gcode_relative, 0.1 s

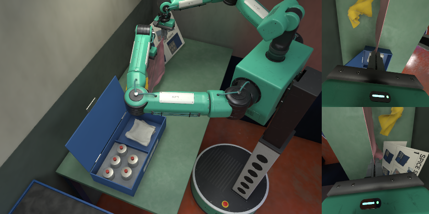R 693 -21 1198, 0 0 -100, 94 34 0, 2. L 605 228 1196, 0 0 -100, -94 -34 0, 2. Base. Camera -140 946 2135, 42 -46 -78, -75 -66 -1

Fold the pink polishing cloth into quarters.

T1 G91 G1 X1.1 Y0.5 Z-6.2 A0.0 B0.0 C0.0 S0.0
T2 G91 G1 X1.2 Y0.2 Z-6.3 A0.0 B0.0 C0.0 S0.0
